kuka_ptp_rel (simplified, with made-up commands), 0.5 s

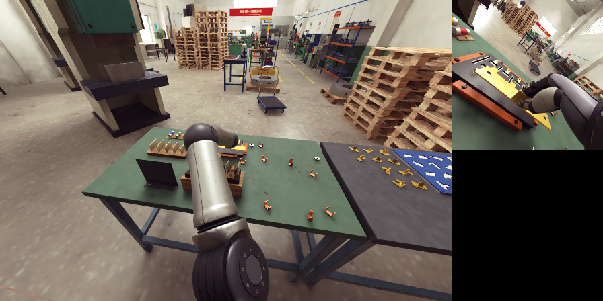R joints 132 53 -71 73 127 -17 -86, 176 -787 937, 16 -28 -95, -6 -96 27, 0, tips 12 33 105, 20 45 106, 5 45 105, -9 36 47. Torso joints 771. Base. Head -80 38. Camera 65 -89 1456, 14 -78 -62, -98 -17 0

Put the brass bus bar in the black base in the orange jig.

PTP_REL {A1 -1.22, A2 6.92, A3 10.22, A4 -10.46, A5 -8.39, A6 7.94, A7 1.72}
